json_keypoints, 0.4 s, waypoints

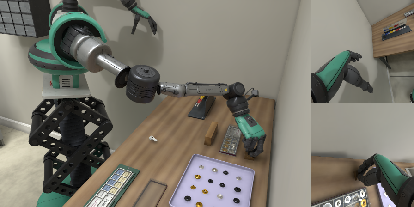R 561 -579 30, 0 0 -100, 20 -98 0, 5, tips 15 36 124, 23 54 125, 6 59 125, -9 41 58, -21 40 52. L 421 201 306, 0 1 -100, -94 34 0, 96, tips 15 12 123, 21 -106 124, 4 -106 125, -13 -107 122, -28 -104 102. Base. Camera -6 -1142 597, 30 83 -46, 94 -35 -1
{"right": {"points": [561.7, -578.6, 149.8, 558.8, -566.3, 29.8, 563.9, -591.2, 29.8], "thumb": [15.1, 35.8, 123.8], "index": [23.4, 53.7, 125.1], "middle": [5.8, 58.8, 125.3], "ring": [-9.5, 40.7, 57.7], "little": [-20.9, 39.9, 52.0]}, "left": {"points": [420.8, 200.0, 426.1, 366.2, 220.7, 306.3, 475.2, 181.1, 305.9], "thumb": [15.1, 12.1, 123.1], "index": [21.1, -105.7, 124.2], "middle": [4.0, -106.2, 125.3], "ring": [-12.5, -106.9, 121.5], "little": [-28.1, -104.4, 102.2]}, "base": [0.0, 0.0, 0.000]}

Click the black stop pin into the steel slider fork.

{"right": {"points": [561.9, -578.6, 166.0, 559.6, -568.9, 46.0, 563.6, -588.5, 46.0], "thumb": [16.1, 52.8, 117.8], "index": [22.4, 46.7, 122.1], "middle": [5.8, 48.8, 120.3], "ring": [-10.4, 41.7, 56.7], "little": [-20.6, 40.1, 51.8]}, "left": {"points": [420.7, 200.2, 426.1, 366.1, 220.9, 306.3, 475.1, 181.2, 305.9]}}
